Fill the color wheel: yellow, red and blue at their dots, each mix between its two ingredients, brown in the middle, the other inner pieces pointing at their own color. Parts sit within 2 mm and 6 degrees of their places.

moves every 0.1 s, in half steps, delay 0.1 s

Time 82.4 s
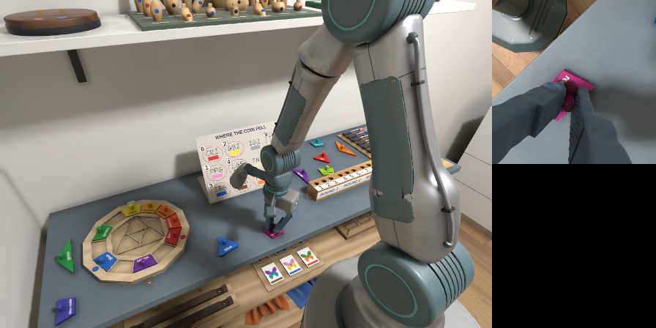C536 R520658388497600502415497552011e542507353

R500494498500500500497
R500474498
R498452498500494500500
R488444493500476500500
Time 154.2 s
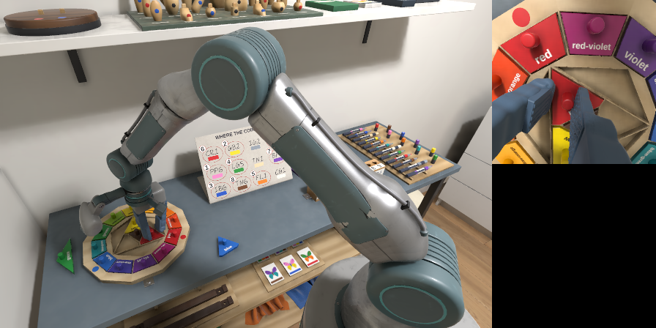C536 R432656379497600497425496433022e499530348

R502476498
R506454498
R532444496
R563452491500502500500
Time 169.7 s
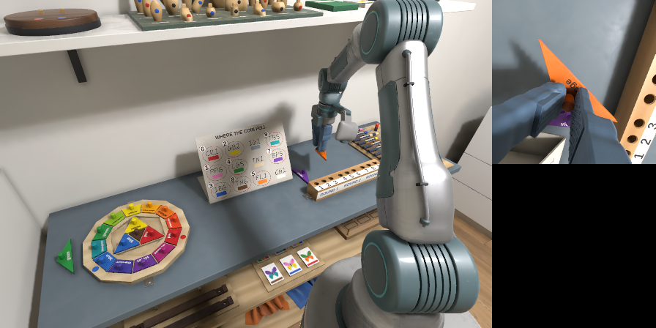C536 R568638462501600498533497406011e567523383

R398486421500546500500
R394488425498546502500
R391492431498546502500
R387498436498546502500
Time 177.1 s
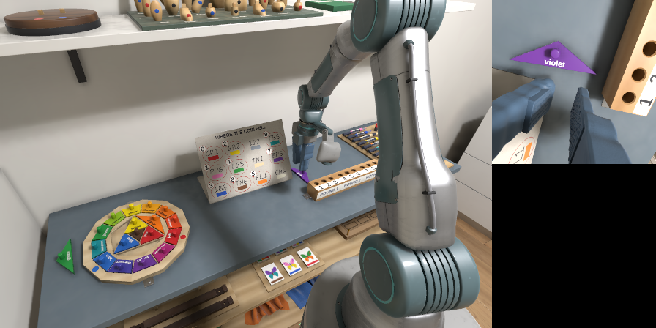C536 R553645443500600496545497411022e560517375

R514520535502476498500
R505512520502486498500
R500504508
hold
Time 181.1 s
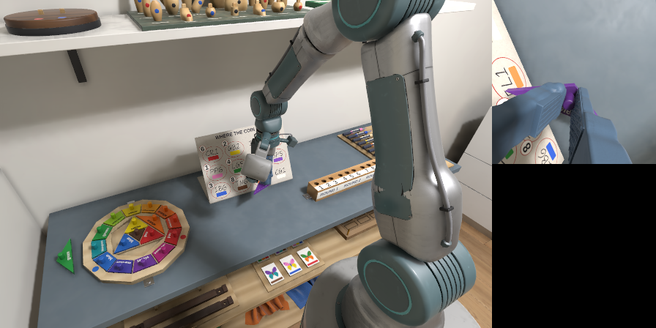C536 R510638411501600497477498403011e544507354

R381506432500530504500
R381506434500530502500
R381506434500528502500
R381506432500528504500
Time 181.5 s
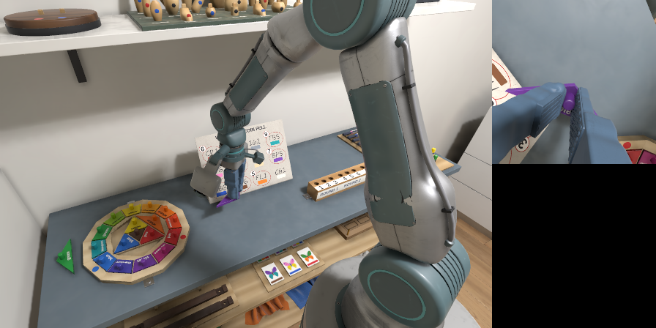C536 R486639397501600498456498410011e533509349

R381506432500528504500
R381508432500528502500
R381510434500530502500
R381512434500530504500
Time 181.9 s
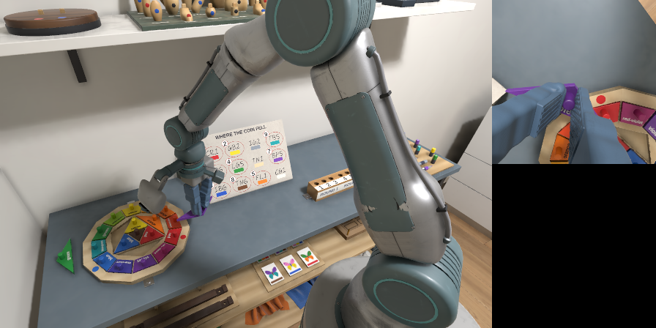C536 R464641385500600498440498420011e524512346

R383514434500528504500
R389518436500528504500
R397522443500528504500
R416528454498524502500
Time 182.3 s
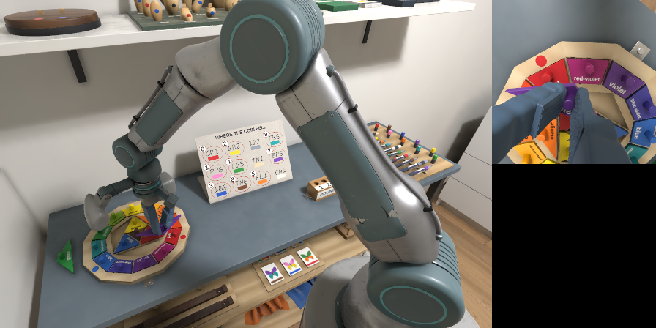C536 R440644371499600499424498435011e510519342

R436532465498518502500
R465534480500510504500
R488532491
R500518500
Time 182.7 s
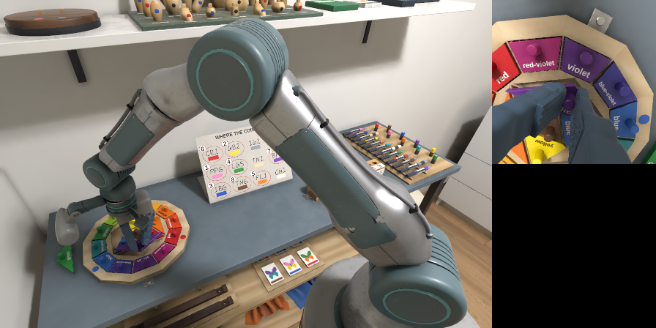C536 R429651365498600498417497444011e500526339

hold
R502498500
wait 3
R504498502
R506498502
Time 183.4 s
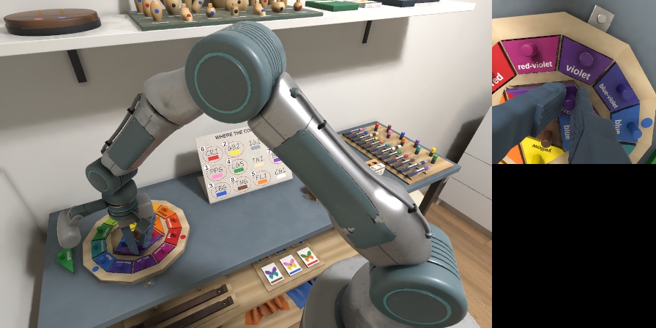C536 R428653365497600498417497444011e499527340

hold
hold
hold
R502502500500498500500
R502506500500496500500
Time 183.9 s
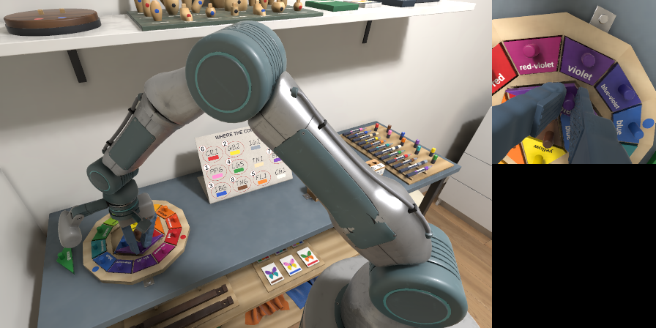C536 R429653365497600498417497444011e499527340

R502510500
R502510500
R502510500
R502508500
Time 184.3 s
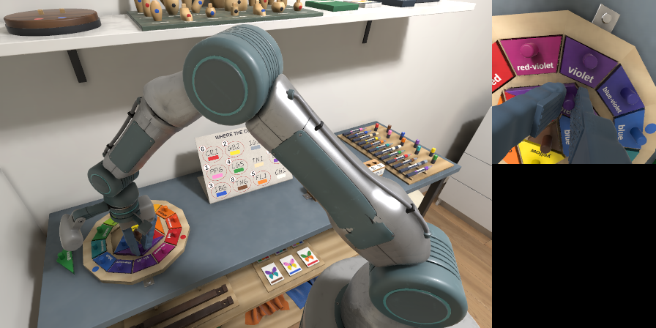C536 R429655365497600498418497443011e498528340

hold
hold
R502502500500500500511
hold
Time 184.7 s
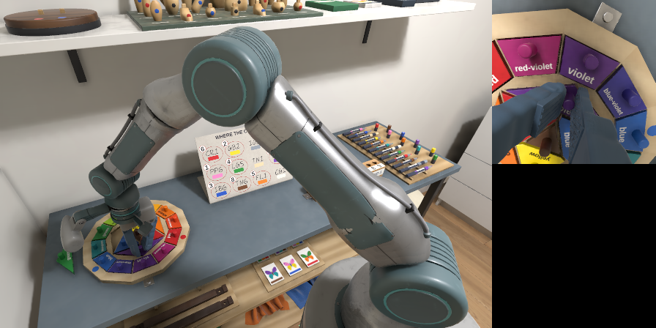C536 R429656365497600498418496443011e497529341

hold
hold
R502492498
R502476498
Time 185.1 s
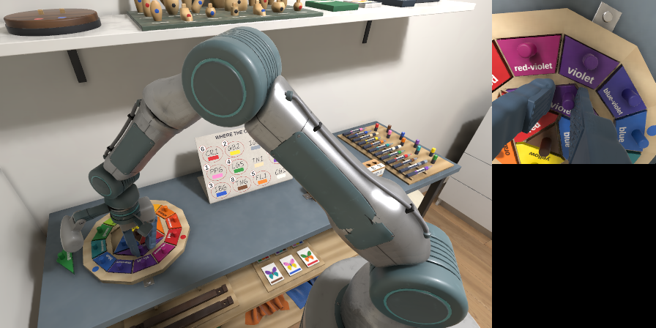C536 R429656365497600498418497443022e497529341

R502460498
R502450500
R502454500
R502464502
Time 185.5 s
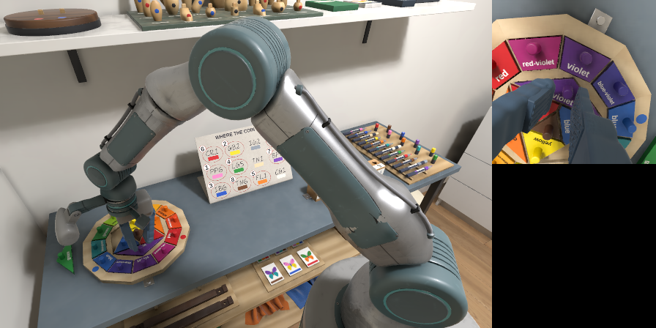C536 R428647365497600498418496443022e501525339

R504480502
hold
hold
hold
B502504500
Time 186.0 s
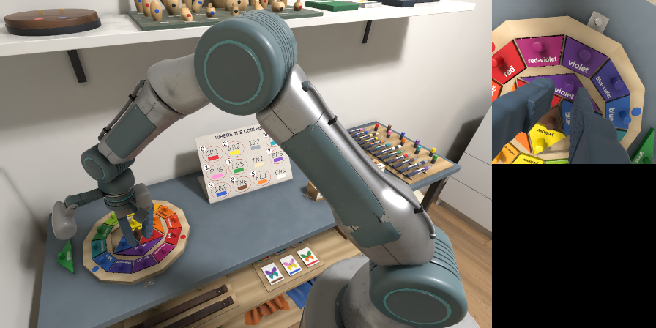C536 R429645365497600498418497443022e502524339

B508515500
R500498498 B514529500
B518537500
B518537500
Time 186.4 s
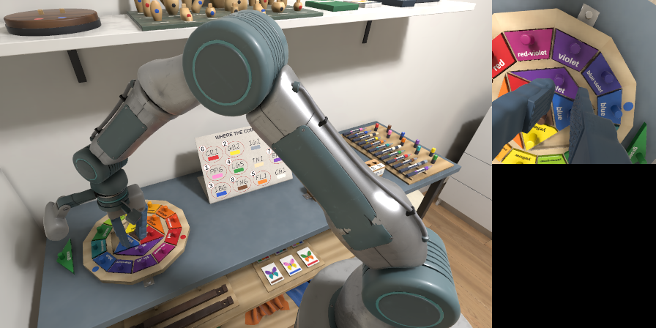C536 R423645363497600498418496443022e495524336

B514528500
B507514499
hold
hold
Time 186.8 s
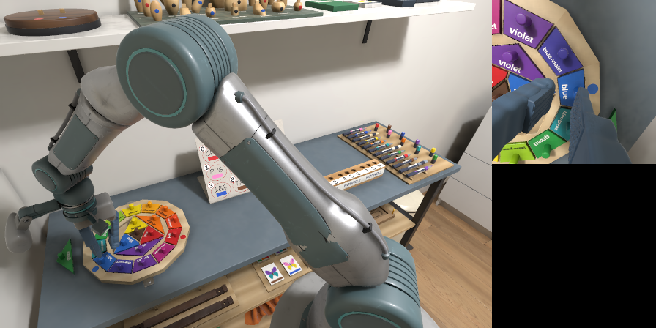C536 R410645358497600498418497443022e484524331

hold
hold
hold
hold
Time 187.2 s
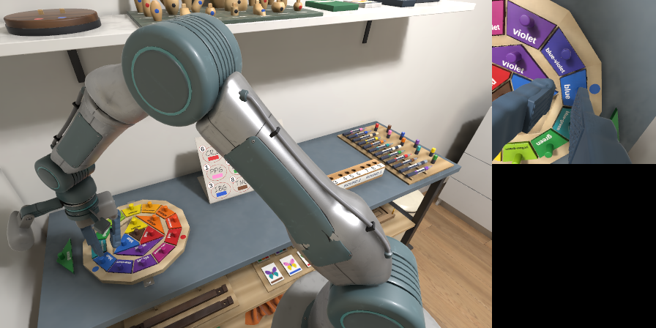C536 R411645358497600498418497443022e484524331

R496494502500488500500
R488494505500474500500
R478494507500462502500
R474496509500452502500
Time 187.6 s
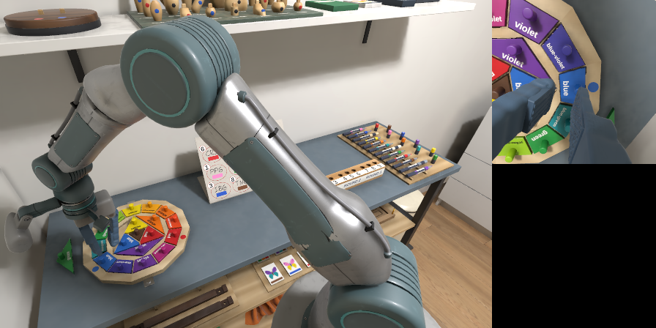C536 R409645359497600498426497433022e482525332

R469496511500442500500
R463498510500436500500
R459498510498434502500
R457498510498434502500
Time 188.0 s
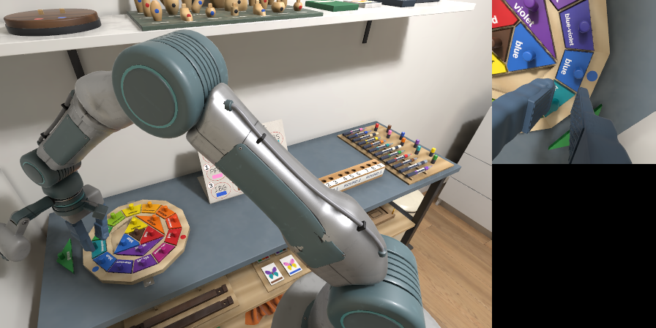C536 R402644361498600497456497410022e479529333

R451498510500434502500
R446500505500434500500
R444504501500436500500
R446510497500442500500
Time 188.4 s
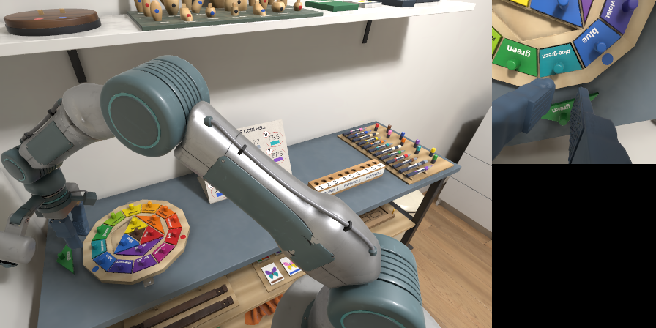C536 R391645362499600496503496400022e472538335

R456514494500450500500
R468516492500460500500
R478514495502472500500
R486508495502482500500
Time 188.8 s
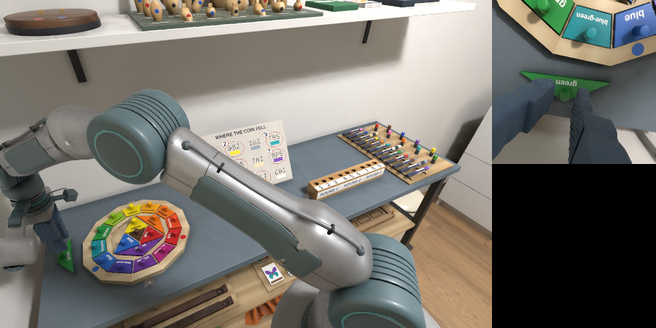C536 R381648361502600496543496410022e463551335

hold
R502498500500498502500
hold
hold
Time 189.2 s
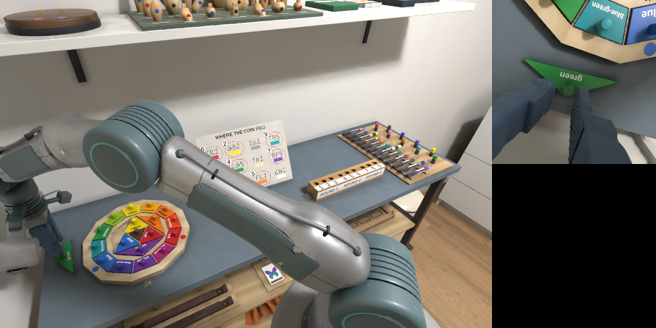C536 R379649361502600497548496412022e463552334

R504516498
R504536498
R504542498
R504534498
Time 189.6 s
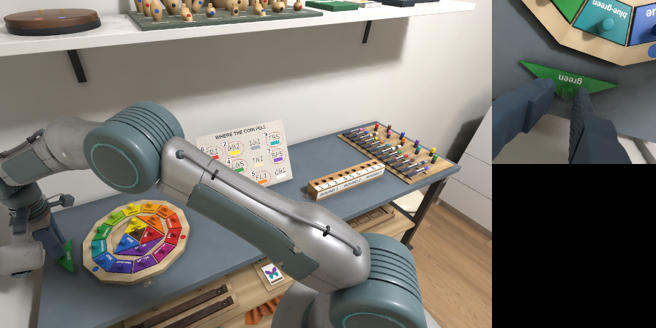C536 R379653360502600497548496412022e462553335

R504518498
R504504500
hold
hold
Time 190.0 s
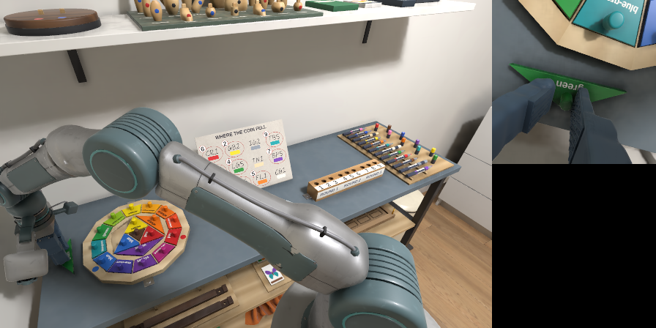C536 R379658360502600497548496412022e461555335

R504498500500500500487
hold
hold
hold
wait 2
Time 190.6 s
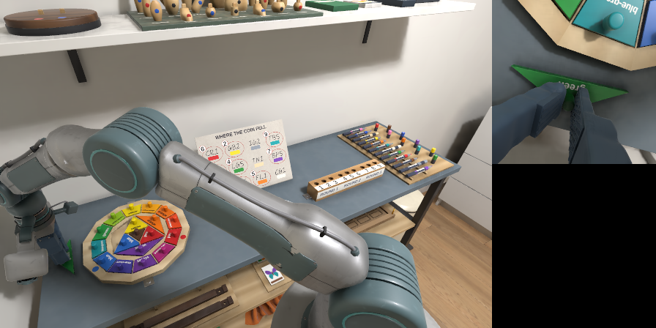C536 R379658360502600497548496412011e461555335

R502488500500500500497
R502468500
R510448506500506500500
R525436515500516500500
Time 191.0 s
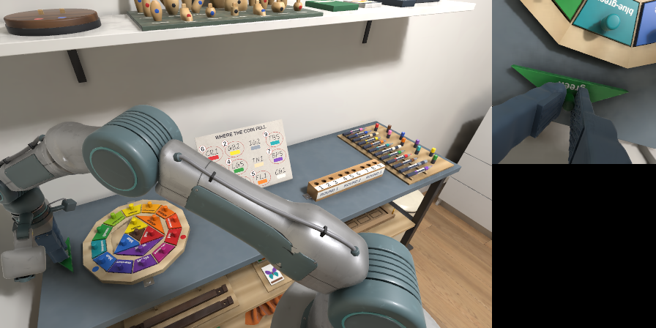C536 R379654360502600497547496412011e462554335

R541444526500526500500
R552462535500534500500
R560482541500536500500
R562490541500538500500
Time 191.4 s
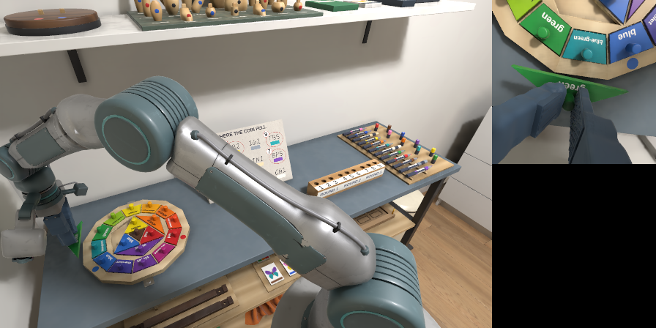C536 R388645367501600497528496404011e468544336

R562496541500538500500
R564500541500536500500
R562508541500532500500
R554520537500528500500
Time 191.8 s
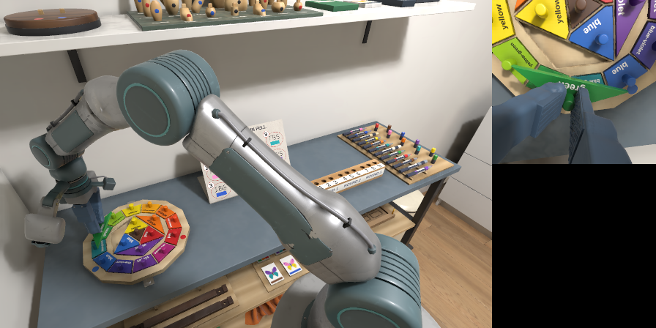C536 R402646377499600496499496400011e477535342

R537528524500520498500
R519530511
R506522502
R502510500
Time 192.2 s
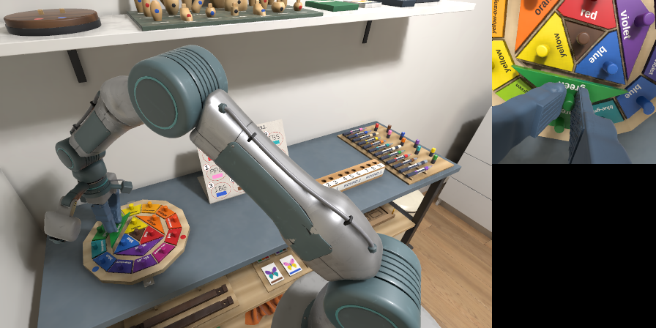C536 R407652380500600496490496401011e478536344

hold
hold
R502502498500502502500
R502508498
R502512500500502500500
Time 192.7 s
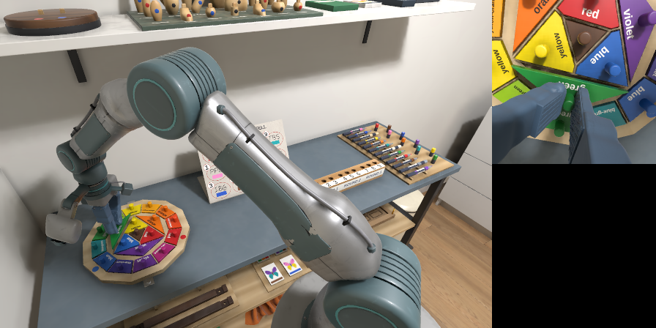C536 R407653380500600496489496401011e477536344

R502512500
R502510500
R502508500
hold
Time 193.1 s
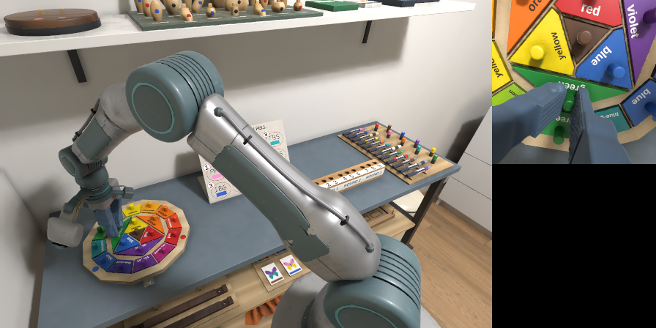C536 R407656380500600496488496401011e476538345

R502500500
hold
hold
R502500500500500500521
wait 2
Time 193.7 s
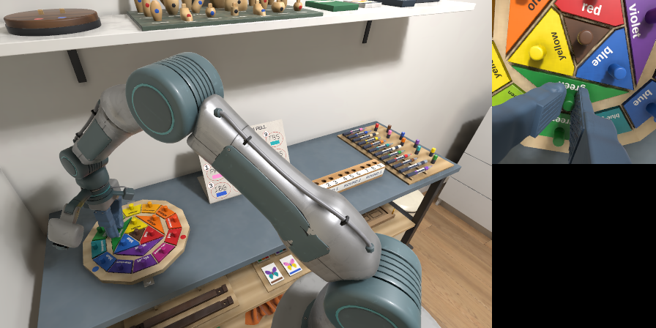C536 R407656380500600496488496401011e476538345

hold
hold
hold
R502486500
R502462498
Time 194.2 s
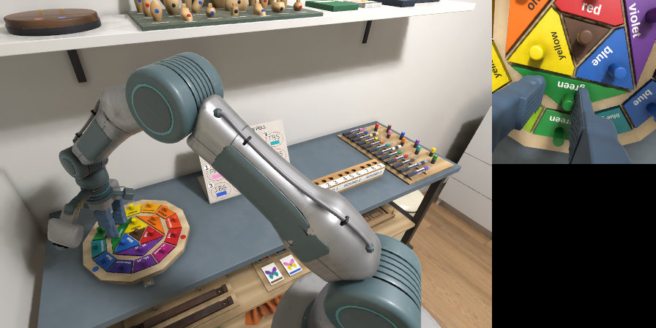C536 R407656380500600496488496401032e476538345

R506434498
R514414501
R534410508502500500500
R561418513
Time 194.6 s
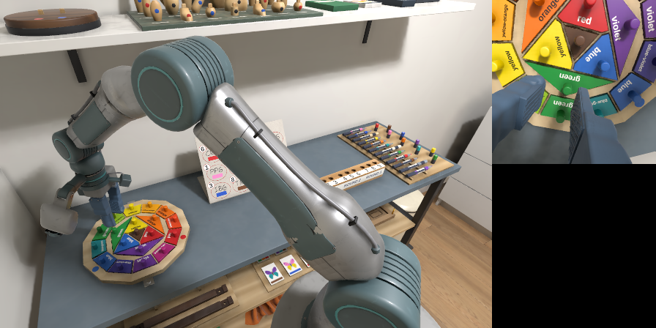C536 R409640380499600497489497401032e483529342

R587440518
R603466523
R611488524502500498500
R613496524
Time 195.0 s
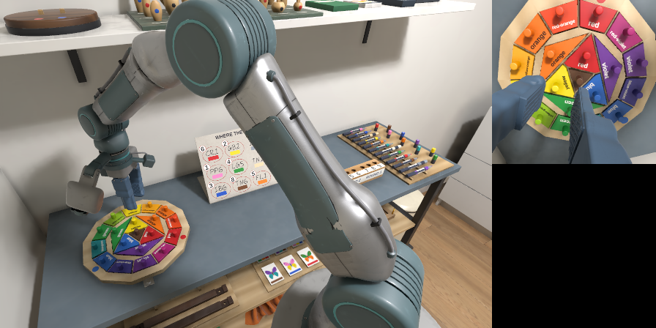C536 R427632384499600497489497401032e494520341

R613498524
R613498526
R613498526502500498500
R613498524
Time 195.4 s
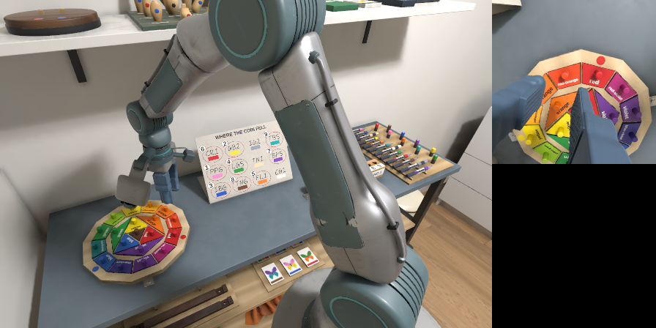C536 R450632390499600498489498401032e507512341

R605498521
R591498519
R569498515
R550498510
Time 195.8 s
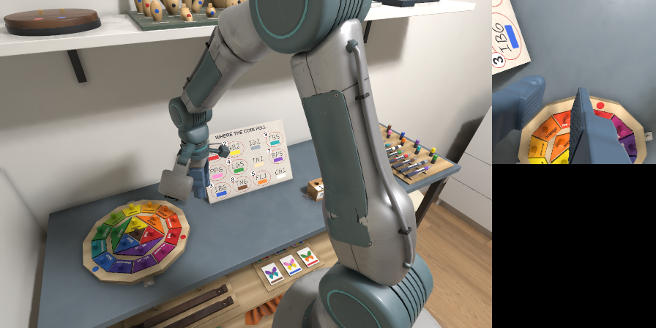C536 R472632395499600499489499401032e520506340

R530498505
hold
hold
R500498498
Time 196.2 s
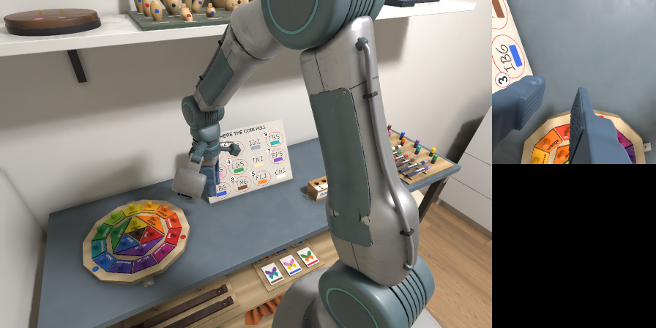C536 R476632396500600499489499401032e522506340

hold
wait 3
R500498496
hold
hold
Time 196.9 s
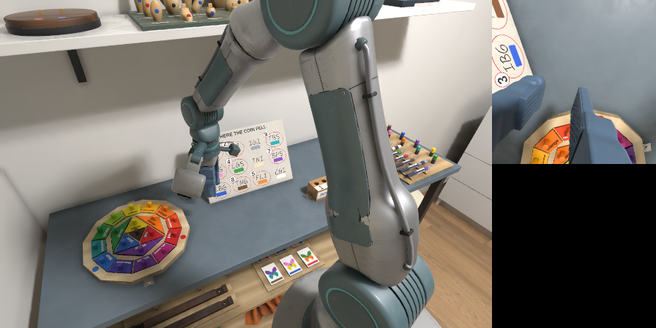C536 R476632396500600499489499401032e521506340

hold
hold
hold
hold
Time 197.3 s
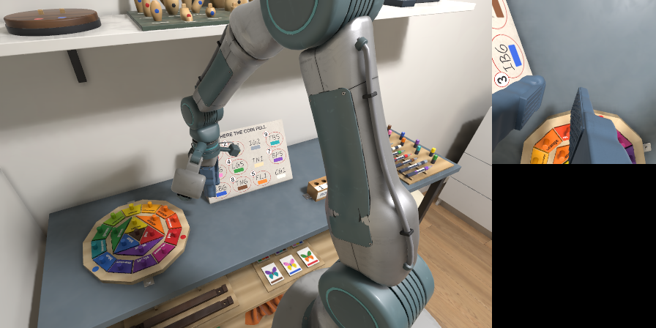C536 R476632396500600499489499401032e521506340

hold
hold
hold
hold
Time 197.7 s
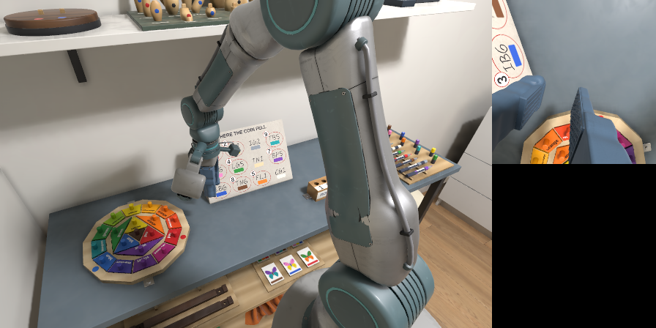C536 R476632396500600499489499401032e521506340

done
